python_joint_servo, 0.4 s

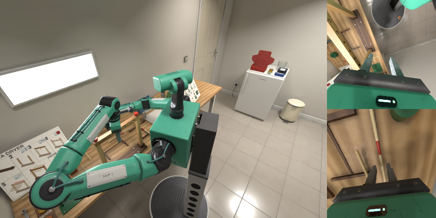R joints 69 18 -74 68 68 -90 -21, 703 -91 897, 0 1 -100, 93 -37 0, 29. L joints 124 51 -80 133 132 -101 128, 323 193 1271, -1 1 -100, -64 77 1, 50. Torso joints 687. Base. Camera -123 635 1865, 30 -75 -59, -93 -36 -2
right.servo_j([1.204, 0.308, -1.297, 1.182, 1.191, -1.568, -0.368])
right.gripper.move(0.029)
left.servo_j([2.165, 0.896, -1.390, 2.316, 2.298, -1.770, 2.226])
left.gripper.move(0.050)
torso.move(0.687)
base.move(0.000, 0.000, 0.000)

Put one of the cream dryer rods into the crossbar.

right.servo_j([1.190, 0.298, -1.307, 1.162, 1.176, -1.556, -0.366])
left.servo_j([2.165, 0.895, -1.390, 2.315, 2.298, -1.769, 2.226])
